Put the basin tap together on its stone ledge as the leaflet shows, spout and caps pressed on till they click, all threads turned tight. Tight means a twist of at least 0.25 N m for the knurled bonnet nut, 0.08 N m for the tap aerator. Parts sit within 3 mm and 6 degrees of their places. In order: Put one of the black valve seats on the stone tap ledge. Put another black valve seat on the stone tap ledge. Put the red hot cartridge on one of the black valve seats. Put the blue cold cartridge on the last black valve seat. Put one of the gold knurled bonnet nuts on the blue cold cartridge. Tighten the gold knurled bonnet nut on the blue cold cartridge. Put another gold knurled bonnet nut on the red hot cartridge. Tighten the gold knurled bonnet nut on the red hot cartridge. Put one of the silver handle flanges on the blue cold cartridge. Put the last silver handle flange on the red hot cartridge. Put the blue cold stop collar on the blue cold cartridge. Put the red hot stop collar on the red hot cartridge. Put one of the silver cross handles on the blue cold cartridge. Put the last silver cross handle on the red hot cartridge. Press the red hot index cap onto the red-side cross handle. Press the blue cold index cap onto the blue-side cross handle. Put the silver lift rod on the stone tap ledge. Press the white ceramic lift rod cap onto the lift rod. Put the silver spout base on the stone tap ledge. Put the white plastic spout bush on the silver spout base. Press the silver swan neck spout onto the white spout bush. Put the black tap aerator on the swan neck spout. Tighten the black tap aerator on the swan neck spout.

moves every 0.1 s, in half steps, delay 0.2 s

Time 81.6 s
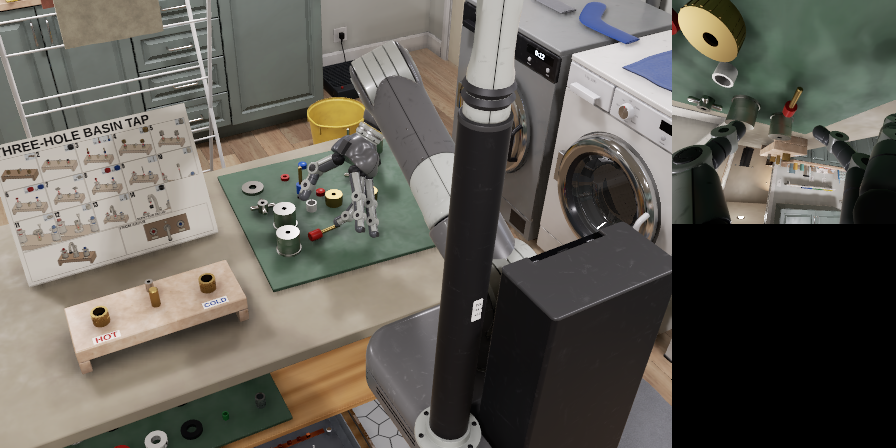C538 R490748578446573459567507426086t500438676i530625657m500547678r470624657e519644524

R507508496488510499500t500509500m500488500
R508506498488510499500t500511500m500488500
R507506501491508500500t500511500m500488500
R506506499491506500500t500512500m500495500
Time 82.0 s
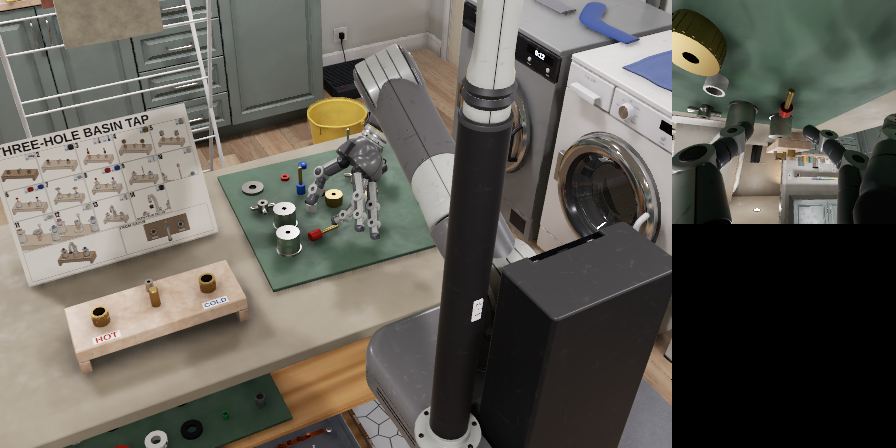C538 R492749577443570456560499420061t500448676i530625657m500532678r470624657e520647526

R504506498493506499500t500512500m500495500
R504506498496504500500t500512500m500496500
R502504499496502500500t500513500
R503502501t500513500
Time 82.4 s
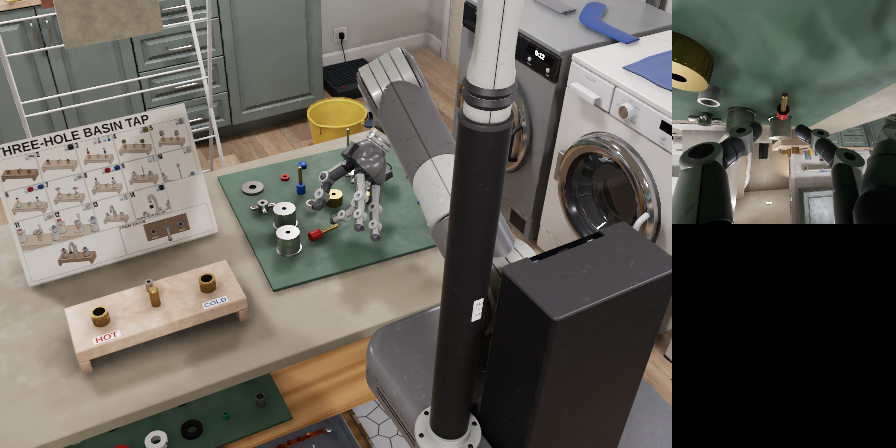C538 R493751577441568455556494418039t500462676i530625657m500524678r470624657e521649527

Rt500503499i500499501m500495499r500500501
Rt500509497i500496503m500485495r500497503
Rt500503499i500499500m500497499r500500501
Rt500510498i500498501m500491497r500496504
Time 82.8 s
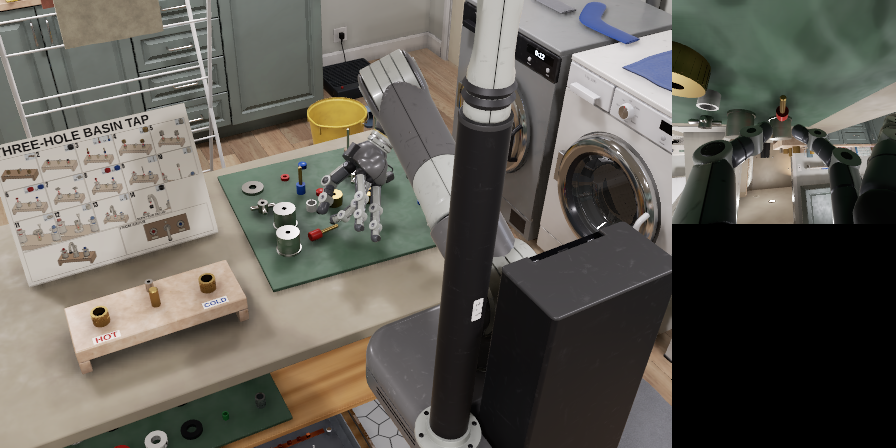C538 R493751577441567454556493417024t500473676i530625657m500520678r470625657e522649528

Rt500501501i500503498m500509503r500501499
hold
Rr500503497
Rr500504496
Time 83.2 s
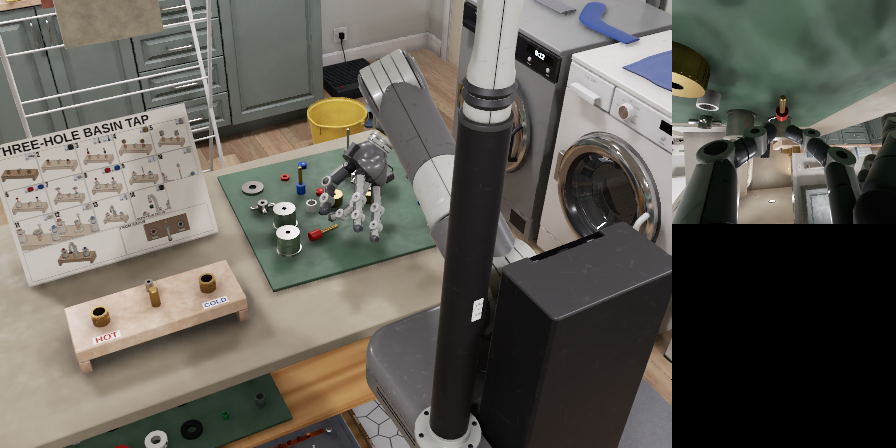C538 R493751577441567454556493417010t500479674i530623658m500512676r470622660e522649528

hold
hold
R494512494
R488524490500502500500
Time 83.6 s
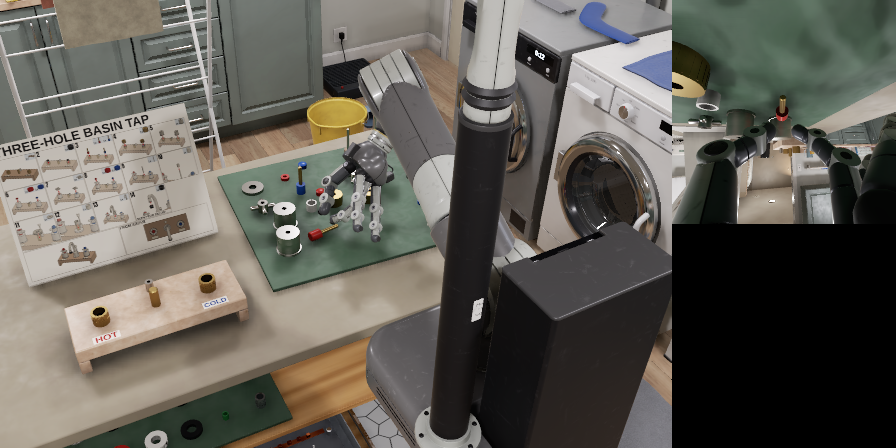C538 R493751577441567454556493417020t500477676i530625657m500521678r470622660e522649528

R485530490
R489532492
R494530494
R499524498
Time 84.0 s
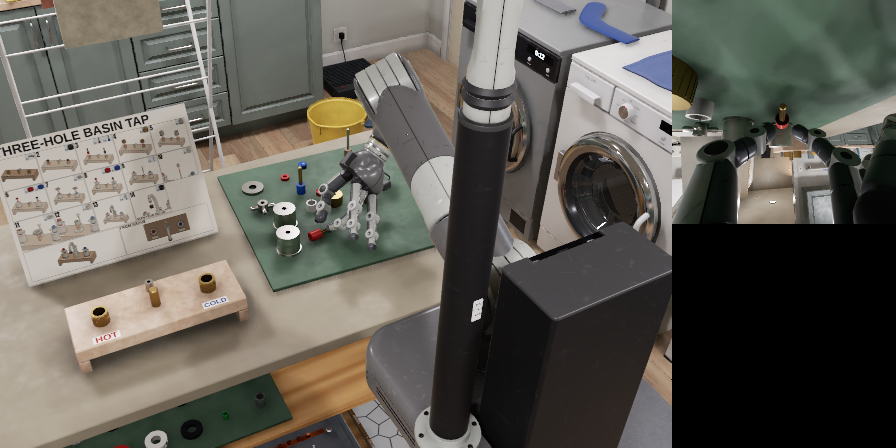C538 R491757575441567455555493417020t500477676i530625657m500521678r470622660e520652528

R500514500
hold
hold
R500500500t500499501
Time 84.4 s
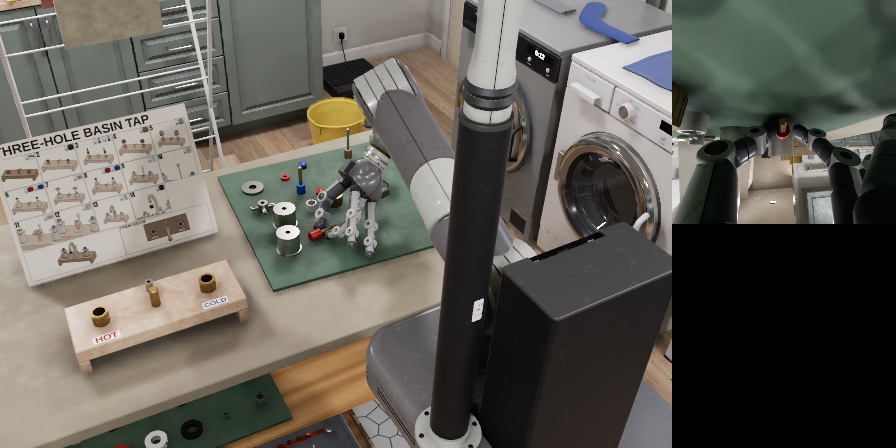C538 R490760575440567455555494417020t500478675i530625657m500521678r470622660e519654529

R502498499
Rt500498501
R500498500
Rt500504501m500495500r500503497
Rt500505500
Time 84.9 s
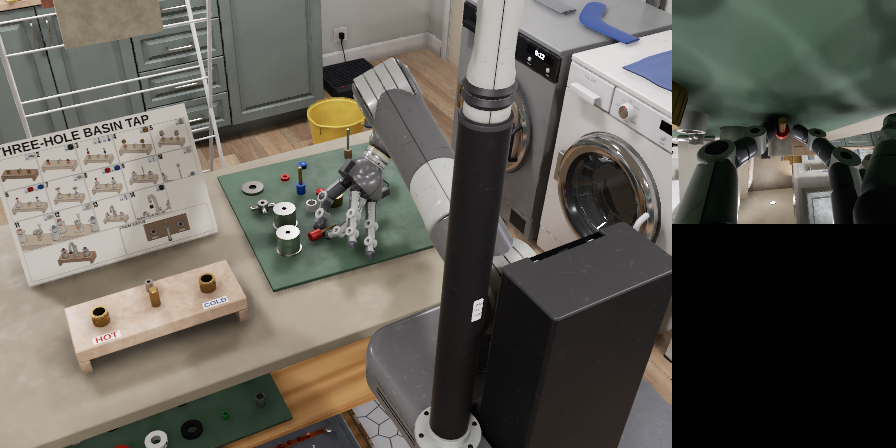C538 R491760575441567455555493417021t500477676i530625657m500521678r470622660e519654529

Rt500506500m500494500
Rt500506500m500494500
Rt500506500m500494500
Rt500506500m500494500
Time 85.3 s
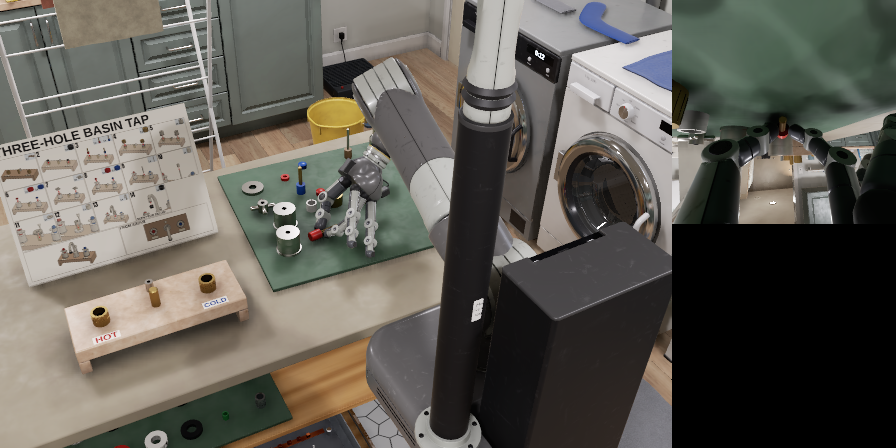C538 R491760575441567455555493417009t500482676i530625657m500515678r470621660e519654528

Rt500506500m500494500
Rt500504498i500499501m500493497r500503497
R500500500t500508496i500496504m500486493r500499500
Rt500512494i500492507m500480490r500495504
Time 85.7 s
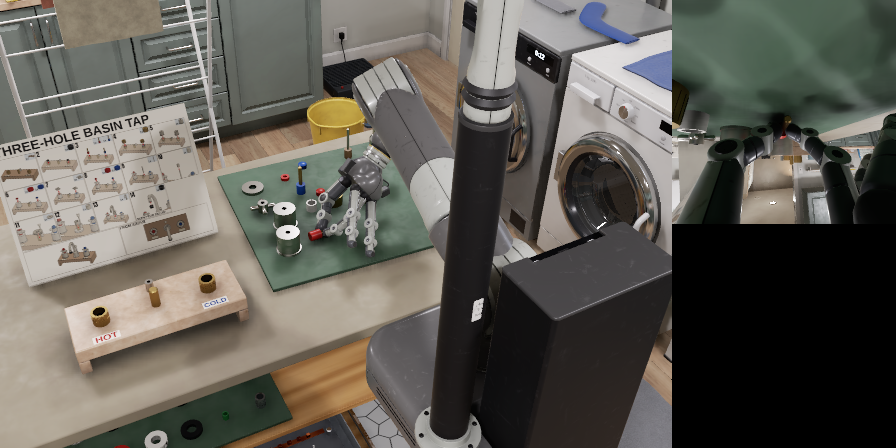C538 R491760575441567455555493417003t500486677i530625657m500512680r470621660e519653528

Rt500512494i500491507r500494505
Rt500513494i500492507m500480490r500495504
Rt500511496i500492506m500481491r500496502
Rt500507497i500492505m500491496r500498501
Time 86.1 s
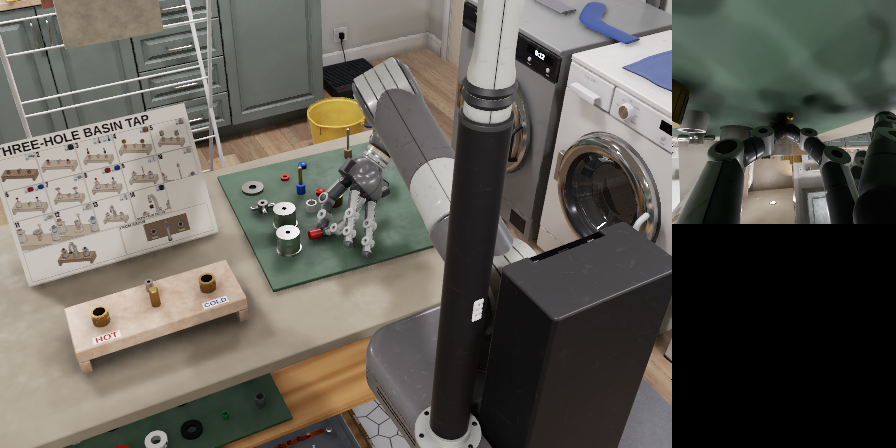C538 R491759575441567455555493417000t500489675i530615665m500506676r470613667e519653529

Ri500495503m500490495
R499500498r500496502
R499488498502498499500t500504499i500497502m500495498r500497502
R501472497504498495500t500503499i500499500r500499500
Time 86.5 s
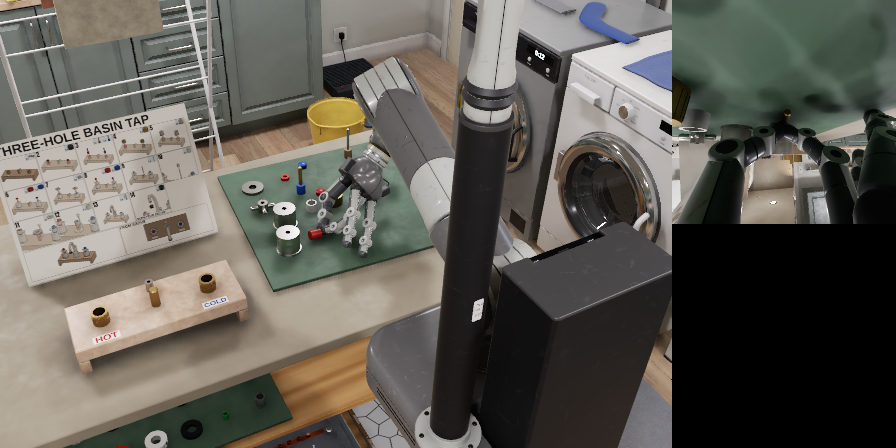C538 R491759575441567455555493417000t500489675i530609669m500507677r470609669e519653528

R502460495510494485500i500501499r500502498
R503460489515490476500t500505498m500493497
R502470487520488474500m500492497r500501499
R505478488523488472500t500506497i500499500m500491496r500499501
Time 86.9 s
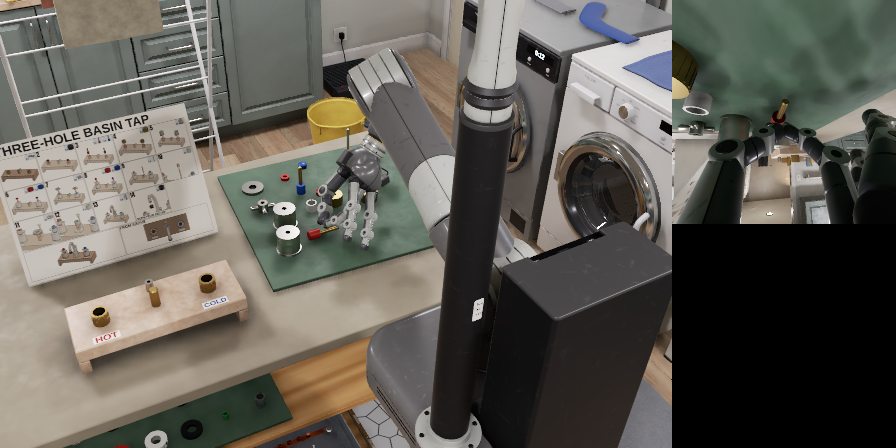C538 R491753574447573457557494418000t500488675i530608669m500508677r470608669e517648525

R506484490523488470500t500507497i500498501m500489496r500498502
R505486488523488470500t500508497i500497502m500488495r500497502
R504490486523488472500t500506498i500494504m500491497r500492505
R504490486524488473500t500501499i500493504m500499499r500493504
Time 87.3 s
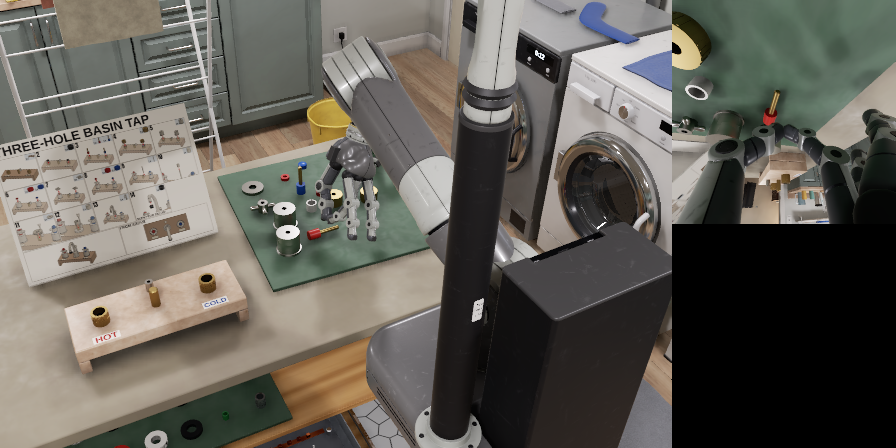C538 R493749572470590469564495423000t500489675i530607670m500507677r470607670e505635509

R504490486526488473500t500501499i500498501r500498501
R504492486526488473500i500503498r500504498
R504492486526488473500i500506496r500506496
R504492486527488474500i500506497r500506496e453492421
